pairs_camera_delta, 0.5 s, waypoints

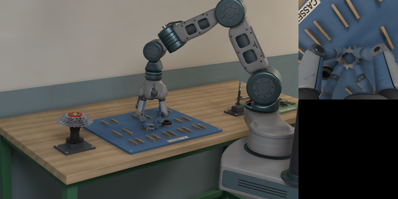R 6 81 1784, -5 96 28, -73 -23 64, 38, tips 0 -29 158, 29 0 158, 0 29 158, -28 0 158. Base. Camera 605, 5 -96 -28

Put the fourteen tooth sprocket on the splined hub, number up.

position x=-41 y=-44 z=-49 rotation rx=-0.1 ry=+1.6 rz=+0.6 grip=-15 thumb thumb_x=+0 thumb_y=+8 thumb_z=-3 index index_x=-11 index_y=+0 index_z=-5 middle middle_x=+0 middle_y=-12 middle_z=-5 ring ring_x=+12 ring_y=+0 ring_z=-5 | base forward=+0 left=+0 turn_left=+0.0
